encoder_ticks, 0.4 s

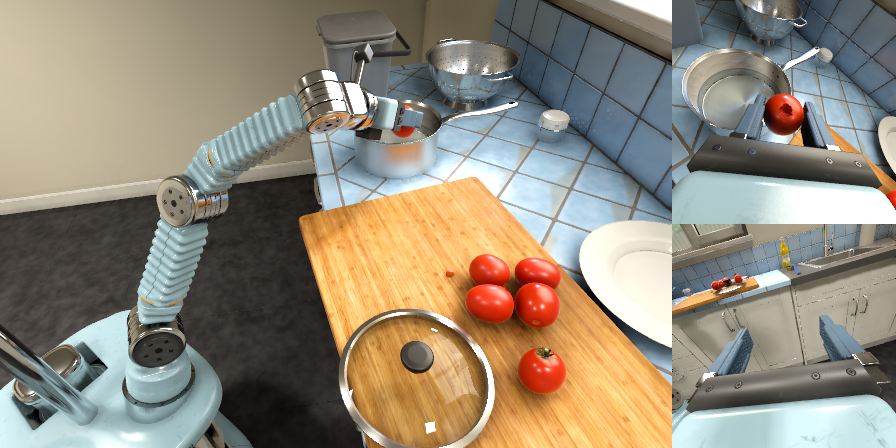R joints 6 -43 -17 129 58 55 90, 327 -275 943, 80 59 -7, 59 -81 -4, 94. L joints 63 10 54 46 101 -77 54, 372 707 1061, 14 87 -47, 99 -8 13, 50. Torso joints 247. Camera 701 100 1430, -48 55 -68, 80 60 -6
2119,1561,1856,3515,2704,2678,3076,94,2767,2160,2665,2571,3199,1172,2658,50,247

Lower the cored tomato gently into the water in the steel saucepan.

2119,1561,1856,3515,2704,2678,3076,94,2776,2217,2601,2480,3111,1212,2764,49,247
